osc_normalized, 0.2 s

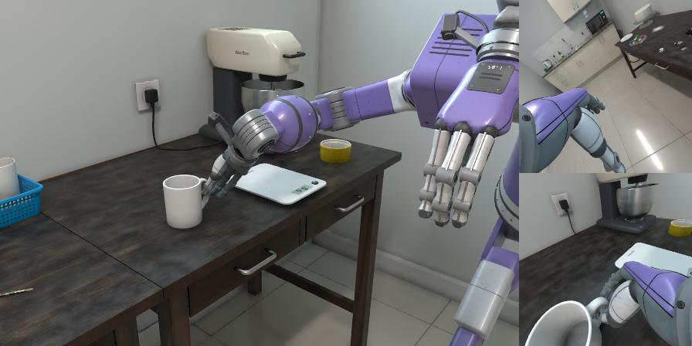R 311 -630 56, 42 -46 -78, -87 -46 -19, 24, tips 15 27 124, 21 66 125, 4 67 125, -13 66 122. L 483 -47 279, 0 0 -100, -100 0 0, 96, tips 15 12 123, 21 -106 124, 4 -106 125, -13 -107 122. Camera 971 103 489, -70 -61 -37, -66 75 -1

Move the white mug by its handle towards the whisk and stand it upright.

[0.000, 0.000, 0.000, 0.000, 0.000, 0.000, 0.42, 0.000, 0.000, 0.000, 0.000, 0.000, 0.000, 0.000, 0.000, 0.000, 0.000, 0.000, 0.000, 0.000, 0.000, 0.000, 0.000, 0.000, 0.000, -1.00, 0.000, 0.000, 0.000, 0.000, 0.000, 0.000, 0.000, 0.000, 0.000, 0.000, 0.000, 0.000]
